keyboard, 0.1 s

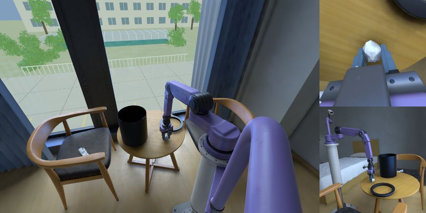R 51 868 830, 0 100 0, 91 0 41, 36. Camera 1445, 0 56 83, 100 0 0

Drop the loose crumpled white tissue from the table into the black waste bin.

> r16 x9
